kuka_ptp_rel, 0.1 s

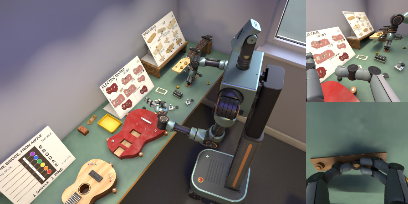R joints -5 35 95 30 -82 -75, 422 -437 12, 13 -7 -99, 21 98 -4, 17, tips 0 -20 130, 12 14 130, -12 15 131. L joints 2 -5 96 71 -68 0, 524 0 191, 42 -89 -18, -90 -38 -20, 55, tips 0 -28 107, 12 -100 131, -12 -100 131. Torso joints 790. Base. Camera 57 1094 1497, 29 -60 -74, -93 -37 -6

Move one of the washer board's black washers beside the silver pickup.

R: PTP_REL {A1 -0.01, A2 0.12, A3 0.29, A4 0.09, A5 -0.22, A6 0.16}
R: GRIP(1.4)
L: GRIP(55.4)
